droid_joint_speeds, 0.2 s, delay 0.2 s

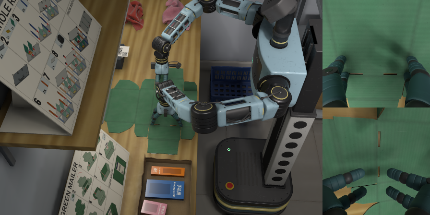R joints 94 30 -113 83 -75 62 137, 522 -106 834, -1 19 -98, -1 98 19, 34, tips 19 -26 110, 19 25 109, -19 25 109, -19 -25 109. L joints 95 26 -117 90 95 -66 62, 485 101 815, 0 0 -100, -100 0 0, 112, tips 19 67 132, 19 -66 131, -19 -66 131, -19 66 131. Torso joints 658. Base. Camera 372 1148 2235, 8 -62 -78, -100 -9 -3

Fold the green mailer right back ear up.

[-0.28, -0.30, 0.16, -0.90, 0.20, 0.11, -0.62, 0.70, 0.000, 0.000, 0.000, 0.000, 0.000, 0.000, 0.000, 0.000, 0.000, 0.000, 0.000, 0.000, 0.00, 0.00, 0.00, 0.01, 0.00, 0.00, 0.00, 0.10, -0.004, -0.006, -0.005, 0.000, 0.000, 0.000, 0.000, 0.000, 0.000, 0.000, 0.000, 0.000, 0.000, 0.000, 0.000, 0.00]
